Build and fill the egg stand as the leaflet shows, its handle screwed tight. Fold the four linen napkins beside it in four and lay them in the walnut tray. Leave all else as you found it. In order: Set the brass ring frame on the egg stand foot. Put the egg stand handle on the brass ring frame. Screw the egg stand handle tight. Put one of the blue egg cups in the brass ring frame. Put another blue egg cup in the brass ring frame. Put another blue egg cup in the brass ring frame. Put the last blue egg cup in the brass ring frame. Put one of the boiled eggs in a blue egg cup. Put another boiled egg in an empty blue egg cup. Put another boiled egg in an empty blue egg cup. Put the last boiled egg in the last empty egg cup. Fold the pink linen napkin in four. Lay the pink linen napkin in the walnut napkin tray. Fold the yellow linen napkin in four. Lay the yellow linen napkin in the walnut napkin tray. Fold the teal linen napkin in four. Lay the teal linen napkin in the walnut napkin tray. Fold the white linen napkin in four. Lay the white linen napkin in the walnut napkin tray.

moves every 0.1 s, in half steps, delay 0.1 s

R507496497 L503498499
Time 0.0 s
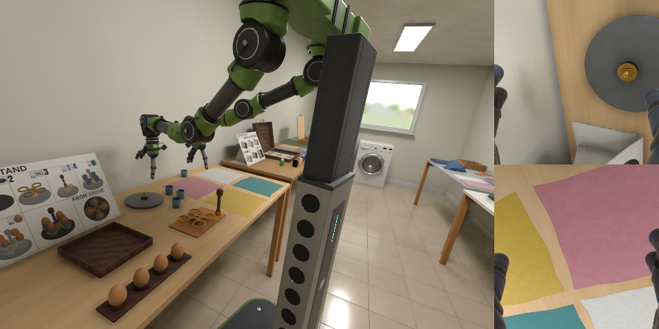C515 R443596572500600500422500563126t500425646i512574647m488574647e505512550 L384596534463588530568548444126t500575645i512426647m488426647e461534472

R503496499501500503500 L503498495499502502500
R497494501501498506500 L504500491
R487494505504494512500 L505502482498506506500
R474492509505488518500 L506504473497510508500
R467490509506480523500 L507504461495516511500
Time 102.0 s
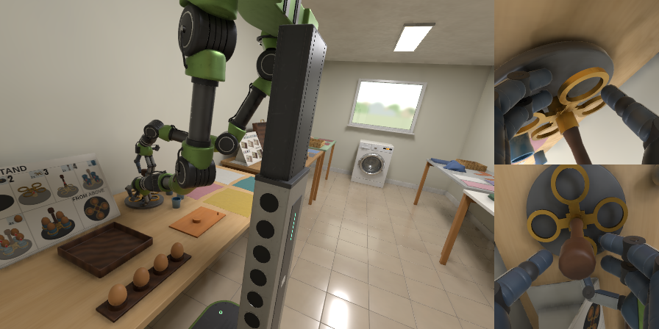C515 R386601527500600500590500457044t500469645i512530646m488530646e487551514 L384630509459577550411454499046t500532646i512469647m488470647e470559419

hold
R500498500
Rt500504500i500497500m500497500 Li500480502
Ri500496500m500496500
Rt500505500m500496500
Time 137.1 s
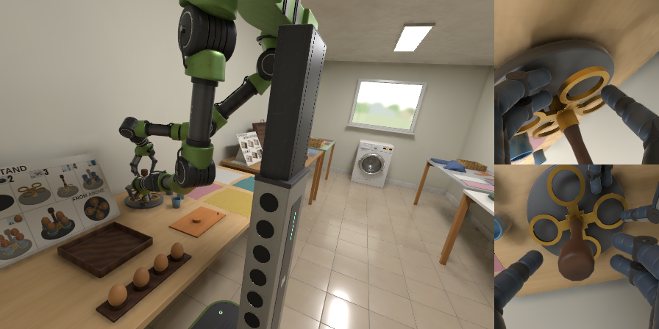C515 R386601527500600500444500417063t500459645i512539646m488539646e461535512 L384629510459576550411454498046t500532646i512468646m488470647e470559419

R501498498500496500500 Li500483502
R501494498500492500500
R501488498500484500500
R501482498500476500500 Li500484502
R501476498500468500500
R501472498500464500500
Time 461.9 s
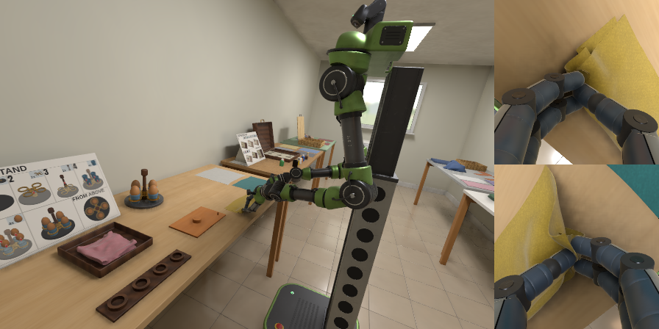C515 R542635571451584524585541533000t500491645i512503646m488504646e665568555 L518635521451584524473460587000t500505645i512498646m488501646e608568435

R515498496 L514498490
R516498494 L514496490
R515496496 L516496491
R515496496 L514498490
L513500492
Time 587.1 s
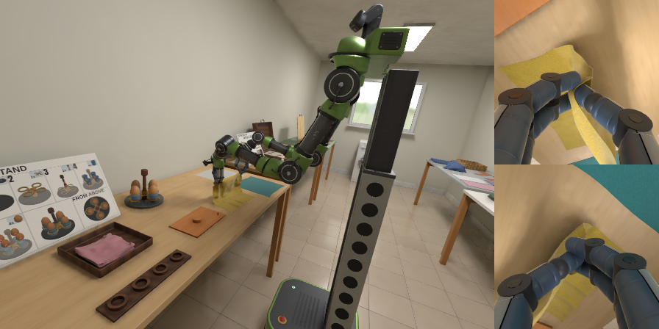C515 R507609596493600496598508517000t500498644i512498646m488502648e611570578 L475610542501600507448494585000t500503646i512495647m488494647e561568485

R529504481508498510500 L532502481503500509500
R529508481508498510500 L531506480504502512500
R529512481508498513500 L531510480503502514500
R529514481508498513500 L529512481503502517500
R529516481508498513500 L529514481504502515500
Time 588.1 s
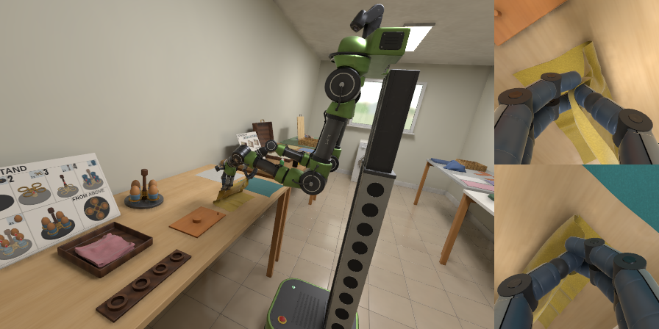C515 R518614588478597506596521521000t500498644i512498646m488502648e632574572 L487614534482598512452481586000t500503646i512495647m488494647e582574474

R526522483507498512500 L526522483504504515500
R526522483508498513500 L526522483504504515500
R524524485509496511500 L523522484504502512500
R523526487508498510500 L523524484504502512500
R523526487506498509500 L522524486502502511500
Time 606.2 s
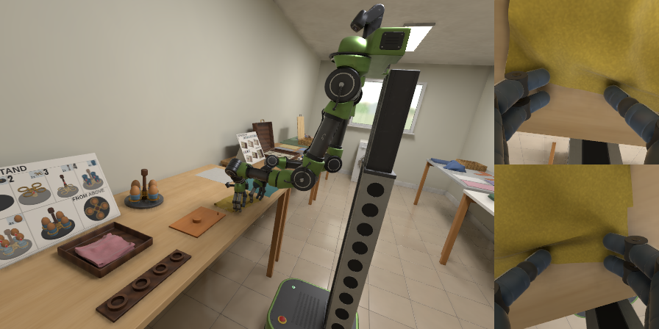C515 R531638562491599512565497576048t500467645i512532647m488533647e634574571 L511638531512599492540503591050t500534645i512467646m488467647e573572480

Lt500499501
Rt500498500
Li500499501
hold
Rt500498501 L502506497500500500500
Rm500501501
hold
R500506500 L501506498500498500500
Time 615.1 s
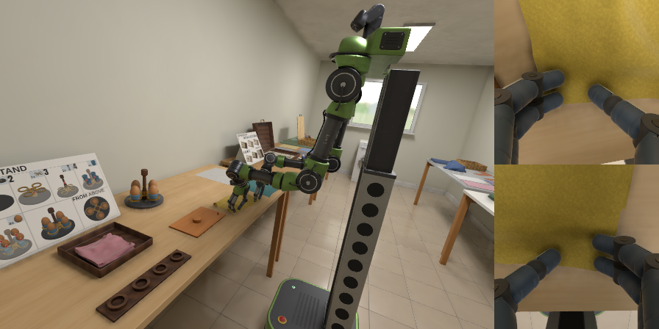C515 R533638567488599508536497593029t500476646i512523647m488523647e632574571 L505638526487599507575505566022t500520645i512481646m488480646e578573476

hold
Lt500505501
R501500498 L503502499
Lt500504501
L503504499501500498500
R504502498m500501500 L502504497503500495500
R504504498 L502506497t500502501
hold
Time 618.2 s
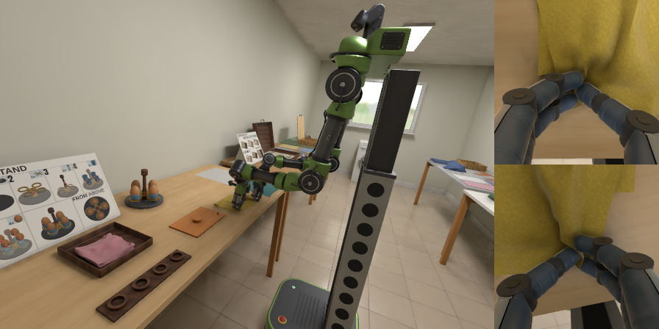C515 R532638563496599510555494583000t500493646i512506648m488508648e630574571 L507638528491600502556504583000t500509646i512497647m488495647e580573476

Rt500520489i500482491m500485492 Lt500480490i500515492m500514493
Rt500526485i500477488m500480490 Lt500475486i500520489m500519490
Lt500476486
hold
hold
hold
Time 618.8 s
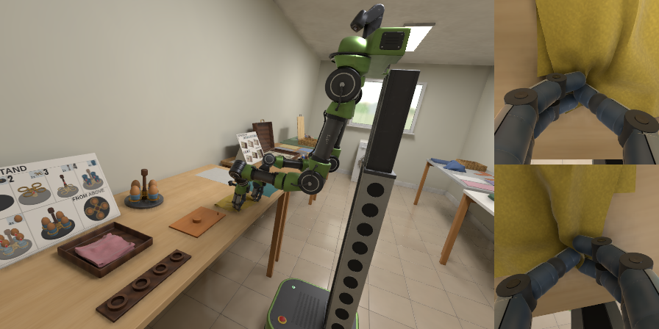C515 R532638563496599510555494583000t500495645i512505648m488507646e630574571 L507638528491600502556504583000t500506645i512501646m488495646e580573476

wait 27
R502502501 L503500499
R502498501501500503500 L503498499502498501500
R501492503501500506500 L501492498505498503500
R499484502501498510500 L500484500506498506500
R497476501501498513500t500524485 L498476499506498509500
R497474501503498514500 L498474499508498510500
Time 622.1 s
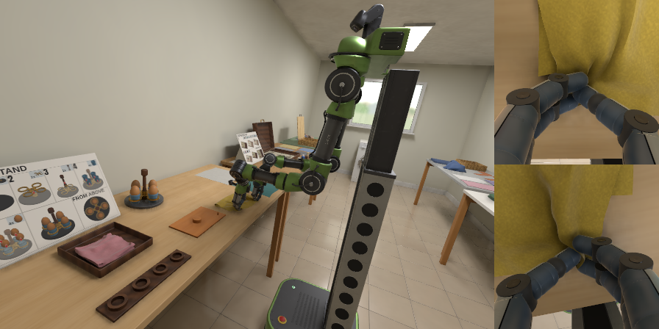C515 R531637563493599510555496584000t500495645i512505648m488506646e631574571 L507637528489599504555503583000t500505644i512502646m488496646e581574475

R497474501503498514500 L498474499508498510500
R496476502501498513500 L497474501508498510500
R496476502501498513500 L497476501508498510500
R496478502501500513500 L499478502507498507500
R499482502 L500482500506498506500
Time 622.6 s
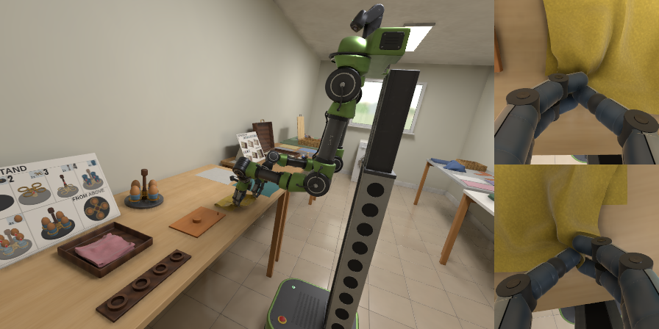C515 R530631563483598511554500584000t500495645i512505648m488506646e635574571 L506631528482598509554502584000t500505644i512501646m488495646e585574473

R500486500500500507500 L500486500504498505500
hold
hold
hold
hold
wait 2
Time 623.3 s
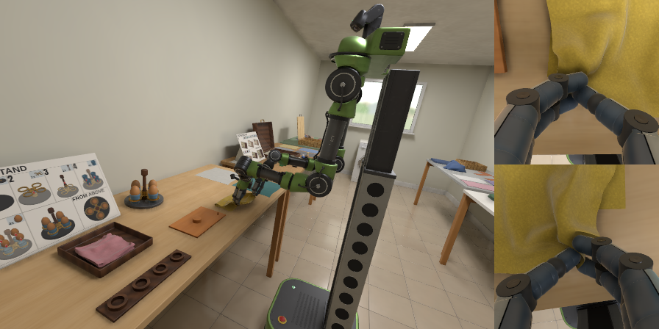C515 R530629563479597511554502584000t500495645i512505648m488506646e637574571 L506629529479597512553501585000t500504644i512501646m488495646e587574472

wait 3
R500496500 L500496500
R499494502 L499494502
R492488504502498501500 L495488504
R488482507 L492484504500498500500
R482472509500498500500 L486476507
R478466512 L482472509
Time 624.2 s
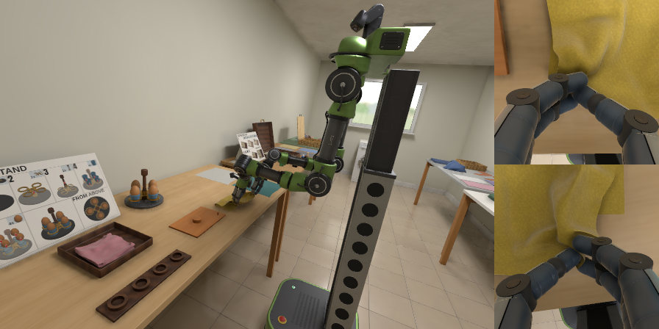C515 R528627564479597512553502585000t500495645i512505648m488506646e636574571 L505627529479597511553501585000t500504644i512501646m488495646e586574472

R472462513498498499500 L477466513499498502500
R468460515499496502500 L474462514499496502500
R466458518499496502500 L473460515
R465458520 L470460516500496500500
R465458520500496500500 L469462518500496500500
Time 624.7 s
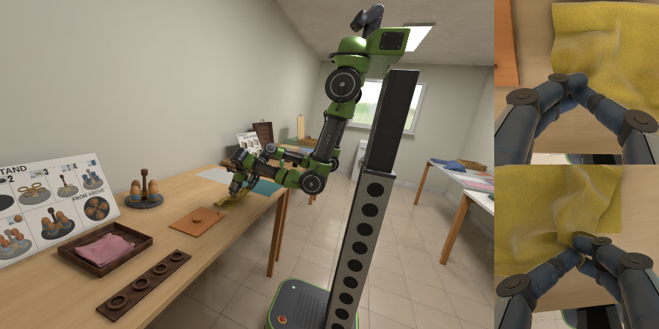C515 R522619568478597510551503586000t500495645i512505648m488506646e630574571 L499620532478597510551502586000t500504644i512501646m488495646e581573475

R465460520 L468462519500496500500
R465460520 L468464519500496500500
R463462519500498500500 L465464520500496500500
R462462520500496500500 L465466520500496500500
R461464522 L465466520502496501500
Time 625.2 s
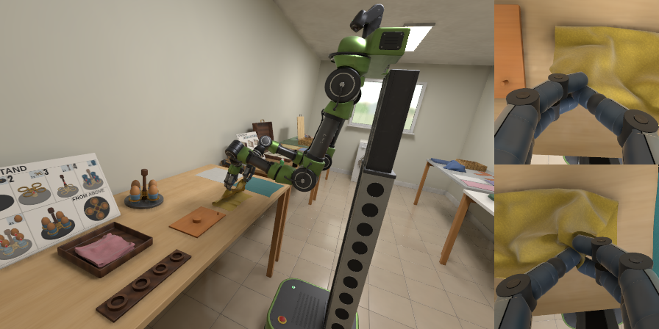C515 R514611572478597509550503587000t500495645i512505648m488506646e620573573 L492613536478597510548502588000t500504644i512501646m488495646e574572478

R461464522 L465466520502496501500
R461464522502498501500 L467466521503496499500
R461464522503498499500 L467466521501496498500
R461464522503496499500 L467466521500496500500
R461462522 L466464518500496500500
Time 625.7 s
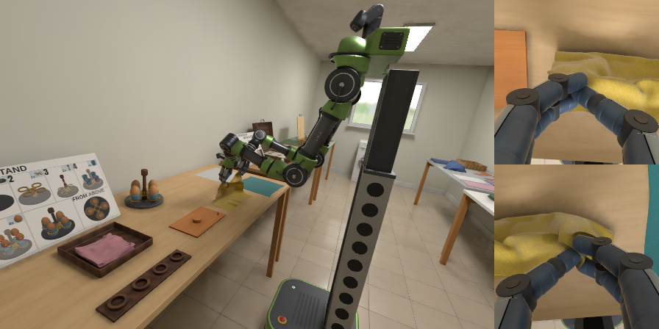C515 R505604577478597510548502588000t500495645i512505648m488506646e610570575 L484606541478597510546501589000t500504644i512501646m488495646e565570482

R464462521 L466464518
R464462521500498500500 L468462519502498501500
R464460521 L468462519502498501500
R464460521500498500500 L468462519
R465460520500498500500 L469462518500498500500
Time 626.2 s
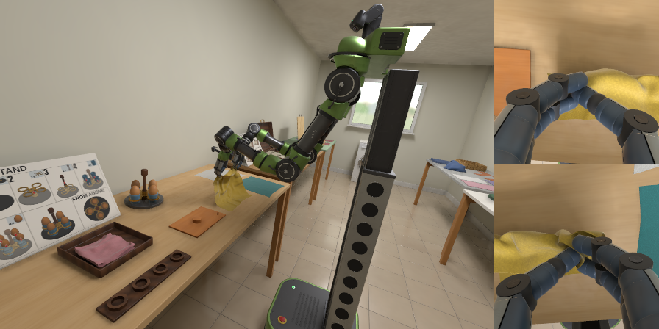C515 R497596581479597510546501589000t500495645i512505648m488506646e600567577 L477599545478597510544501590000t500504644i512501646m488495646e557567487

R466460518 L470460516500498500500
R466458518502498501500 L470460516
R466456518502498501500 L470460516500498500500
R466456518 L471460519
R467456521500498500500 L471460519
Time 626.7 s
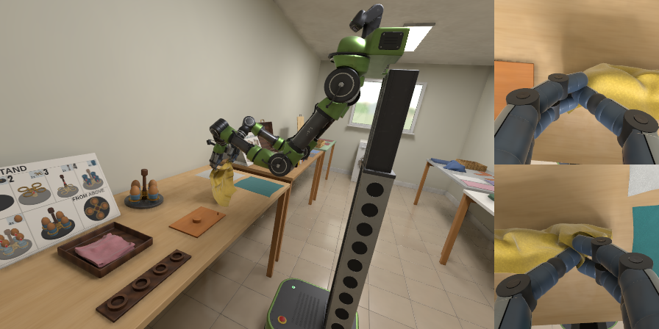C515 R489588586478597510545501589000t500495645i512505648m488506646e591562580 L470591549478597510543501590000t500504644i512501646m488495646e550562490

R465458520 L469460518502498501500
R465458520500498500500 L467462516
R466460518 L467462516502498501500
R465460520500498500500 L467464516
R462460520502498501500 L466464518500498500500
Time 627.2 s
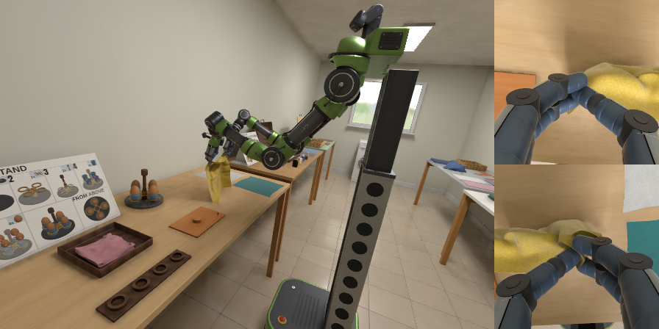C515 R481579590478597510544501590000t500495645i512505648m488506646e581556583 L462583553478597510542500591000t500504644i512501646m488495646e542557494

R462462520 L465466520
R461464519502498501500 L465468520
R462468520500498500500 L466472518
R465472520 L468476515
R470476516500498500500 L475480512
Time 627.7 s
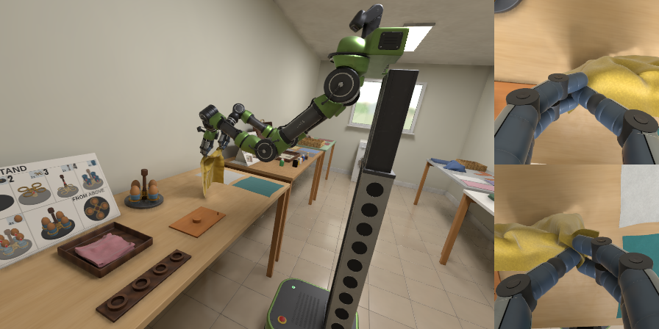C515 R472572595478597510542500591000t500495645i512505648m488506646e573548586 L455577557478597510541500591000t500504644i512501646m488495646e534550498

R477480513 L480484508
R484486509 L487488505
R491492506 L492492504
hold
hold
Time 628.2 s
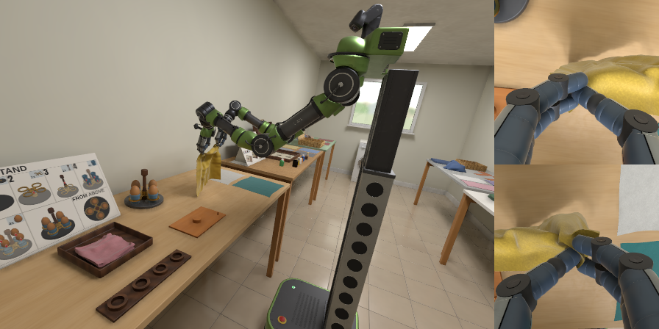C515 R468569597479597510542500591000t500495645i512505648m488506646e568542588 L450574559478597510541500591000t500504644i512501646m488495646e530546500

hold
hold
hold
hold
hold
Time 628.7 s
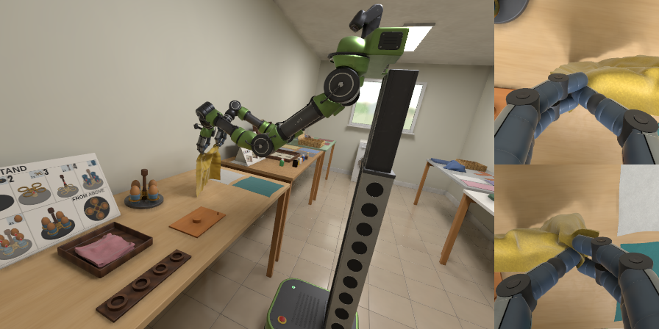C515 R468569597478597510542500591000t500495645i512505648m488506646e567542588 L450574559478597510541500591000t500504644i512501646m488495646e530546500

hold
hold
hold
hold
hold
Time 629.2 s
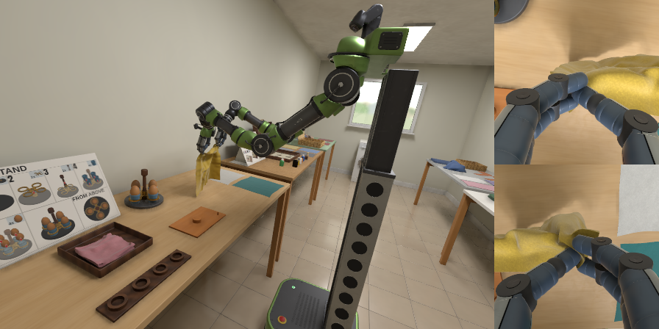C515 R468569597478597510542500591000t500495645i512505648m488506646e567542588 L450574559478597510541500591000t500504644i512501646m488495646e530546500

hold
hold
hold
hold
hold
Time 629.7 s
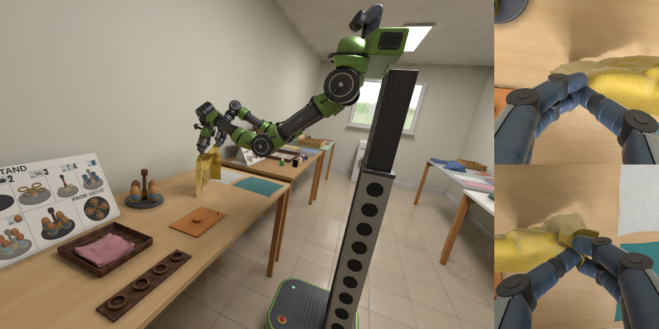C515 R468569597478597510542500591000t500495645i512505648m488506646e567542588 L450574559478597510541500591000t500504644i512501646m488495646e530546500

hold
hold
hold
hold
hold
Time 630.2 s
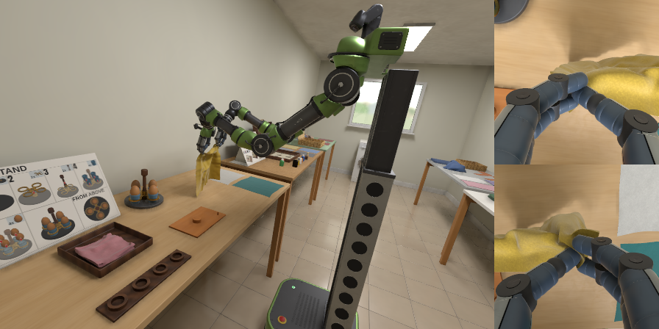C515 R468569597478597510542500591000t500495645i512505648m488506646e567542588 L450574559478597510541500591000t500504644i512501646m488495646e530546500

hold
hold
hold
hold
hold
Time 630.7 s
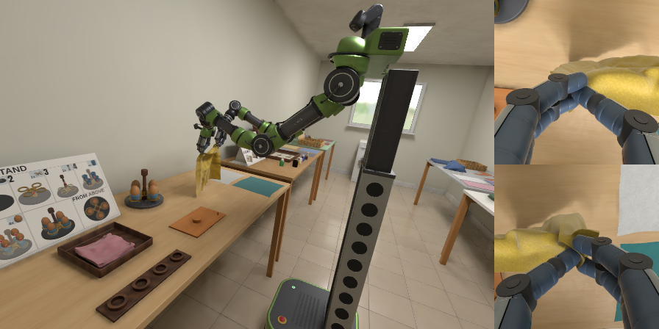C515 R468569597478597510542500591000t500495645i512505648m488506646e567542588 L450574559478597510541500591000t500504644i512501646m488495646e530546500

hold
R502498501 L502498501
R502500504 L502496504
R503504509 L502494511
R504510515 L503490517
R505516521 L506488523
R507520526 L508486527
R508524527 L510486528
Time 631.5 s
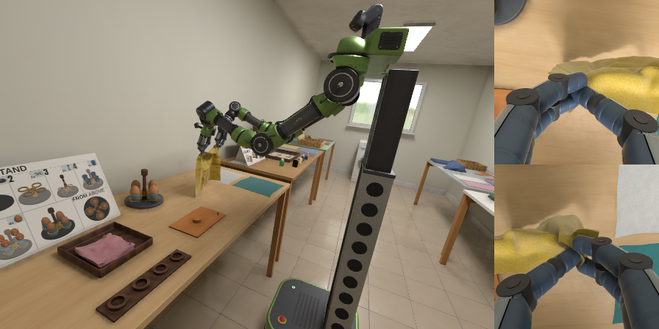C515 R468571600478597510542500591000t500495645i512505648m488506646e568542589 L451573562478597510541500591000t500504644i512501646m488495646e530545502

R509526526 L512486522
R508530520 L512492503
R508532513 L514498483
R507534500 L516506470
R506532487 L516508465
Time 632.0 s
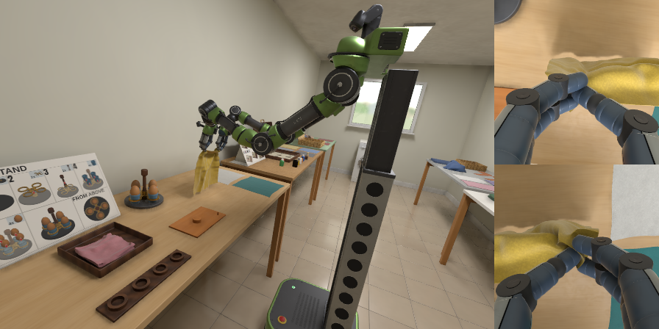C515 R469578605478597510542500591000t500495645i512505648m488506646e569543591 L453572564478597510541500591000t500504644i512501646m488495646e530545503

R507528476 L517510463
R507524471 L518510466
R511518469 L520510467
R515516467 L523512470
R518514466 L526514472
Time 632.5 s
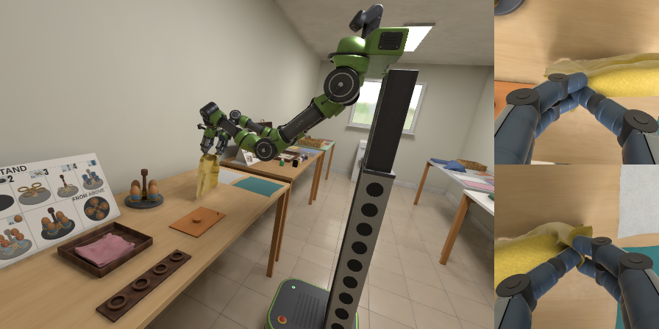C515 R470583599478597510542500591000t500495645i512505648m488506646e572546588 L456574556478597510541500591000t500504644i512501646m488496646e534550499

R521510466 L528514476
R522508467 L529516479499500497500
R525508466 L531516480
R529508471 L531516480
R531510475 L532516481
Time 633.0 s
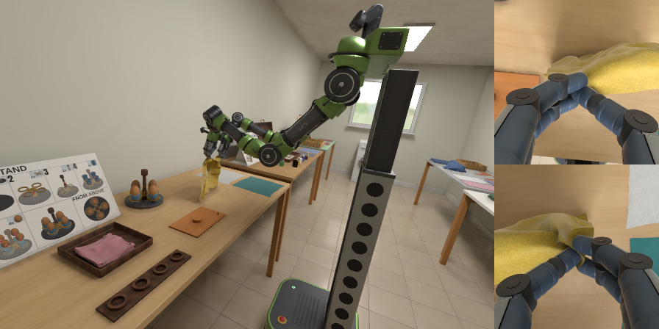C515 R474586592478597510542500591000t500495645i512505648m488506646e576551585 L461578551479597510541500591000t500504644i512501646m488496646e538554495

R533508479 L531518482
R535510480498498499500 L531518482
R537510481 L531518482498500499500
R537510481499500497500 L532516485
R538510482 L532518485
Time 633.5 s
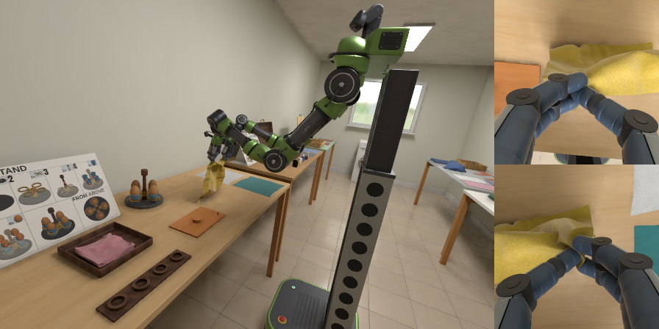C515 R481588588479597509541501591000t500495645i512505648m488506646e582556582 L467581547479597509541500591000t500504644i512501646m488496646e544559492

R537510484 L533518486
R537512484498500499500 L533520486499500497500
R536512483 L533518486
R537514484499500497500 L532520488
R536514486499500497500 L532518488
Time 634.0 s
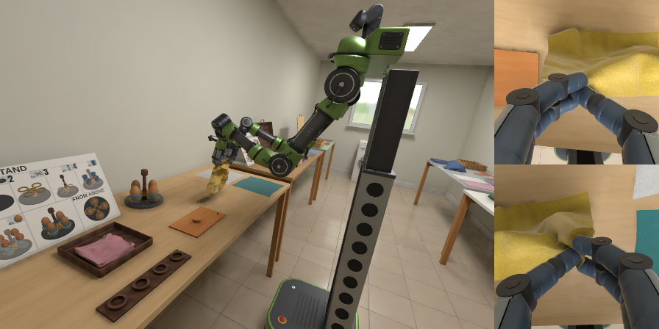C515 R488591584480597509542500591000t500495645i512505648m488506646e588560580 L474586545480598509541500591000t500504644i512501646m488496646e550563489

R535516487 L532520488498500499500
R535516487 L532518488
R535518487498500499500 L532520488499500497500
R534518489 L532520488
R534520489499500497500 L532522488499500497500
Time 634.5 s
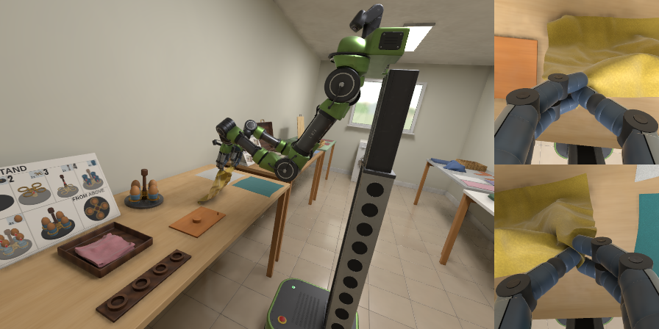C515 R495595581481598508542500591000t500495645i512505648m488506646e594564578 L480590542481598509541500591000t500504644i512501646m488496646e556566487

R534522489499500497500 L531520490
R532522488 L532520492
R531520490 L530518491
R527518492498500499500 L527518492498500499500
R523514494 L523512494
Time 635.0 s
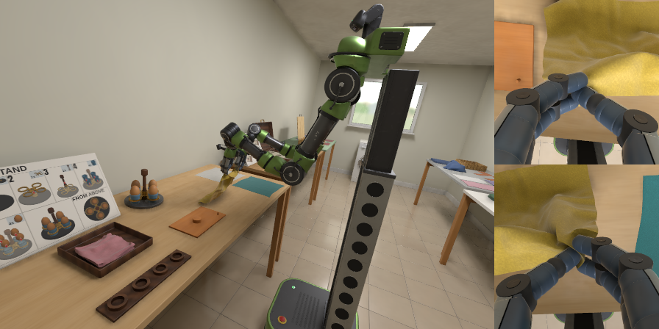C515 R502599579482598508542500591000t500495645i512505648m488506646e601567577 L486595540482598508541500591000t500504644i512501646m488496646e562569484

R517510497 L517510497
R511506498 L511506498
hold
R506502499 L506500499
hold
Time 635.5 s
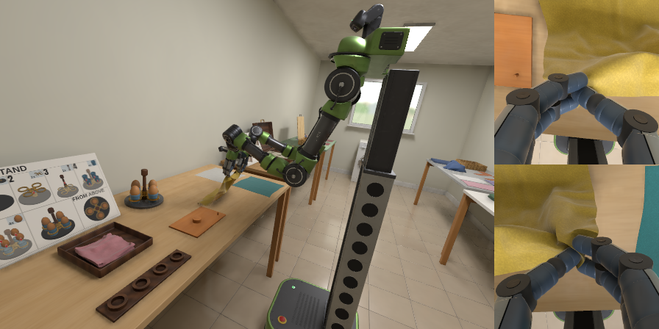C515 R504601578483598507542501591000t500495645i512505648m488506646e604568576 L489596539482598508541500591000t500504644i512501646m488496646e565570483

hold
hold
hold
Lt500480488
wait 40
L503500499
R504500498 L506502499
R508504496 L511506495
R512508493501498498500 L514508493
R516510494 L519512489499498497500
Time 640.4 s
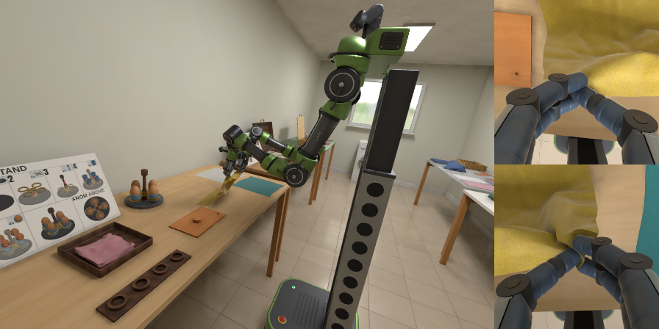C515 R505602578483598507542501591000t500495645i512505648m488506646e604568576 L490597539483598507541500591000t500503644i512501646m488496646e566570483

R518512491499498497500 L525516488
R522516488498498499500 L529520486499498497500
R526520486498498499500 L532524485499498497500
R529524486498498499500 L533526484499498497500
R529524486498498499500 L533526484498496496500
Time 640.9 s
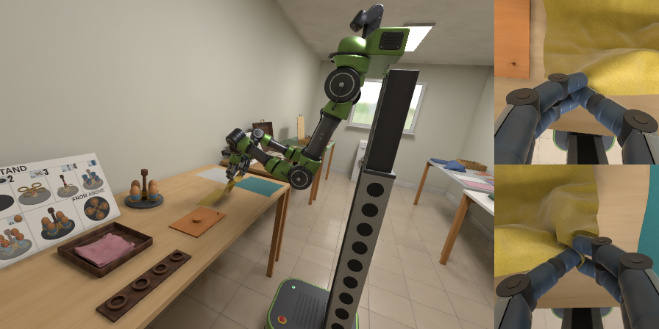C515 R508605576484598507540500592000t500495645i512505648m488506646e608570575 L494601536484598507540500592000t500503644i512501646m488496646e571571480

R527524485499496497500 L533528484
R527526485499496497500 L533528484
R526526486499496497500 L533528484499498497500
R527526485498498496500 L533528484498498496500
R527526485497498498500 L533526484498496496500
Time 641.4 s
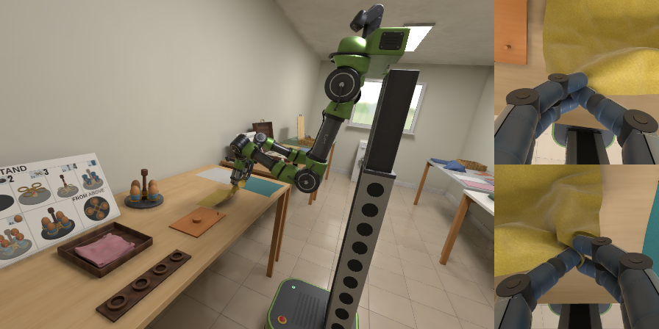C515 R514610573485599506538500592000t500495645i512505648m488506646e613571574 L501607533486599506538500592000t500503644i512501646m488496646e578573477

R526526486497498498500 L533528484
R526526486498496499500 L532528485498496496500
R526526486499496497500 L530530484
R524526485499496497500 L530530484498496496500
R524528485498496496500 L530530484
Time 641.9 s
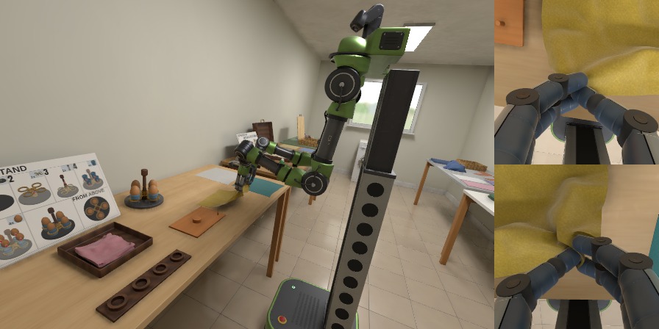C515 R519616570487599504536501593000t500495645i512505648m488506646e618572573 L507613529489599504536500593000t500503644i512501646m488496646e584574474

R524530485 L528530483498496496500
R523530484498498496500 L527532485
R522530486499498494500 L527532485499498494500
R520530485499498494500 L527532485499498494500
R519530486499498494500 L526534483
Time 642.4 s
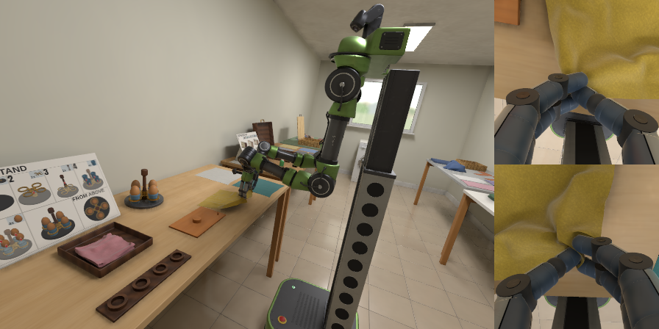C515 R524623566490599502534501594000t500495645i512505648m488506646e621573573 L513620526491600502534501594000t500504644i512501646m488496646e590574471

R520530485499496494500 L526534483498498496500
R519530486499496494500 L524534485499496494500
R519530486499496494500 L524534485499496494500
R519530486497498493500 L523536487499498494500
R518530488497498493500 L523536487499498494500
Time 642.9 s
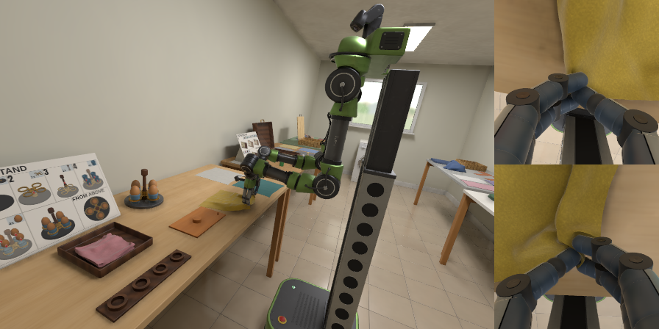C515 R528629563494600502532500595000t500495645i512505648m488506646e622573572 L518627522495600501532500595000t500503644i512501646m488496646e594574469

R517528490498500492500 L522534488497500493500
R513526495498500492500 L518532491499500494500
R507520497 L511528495498500496500
R502516501 L504524498499500497500
R499512502 L499516502
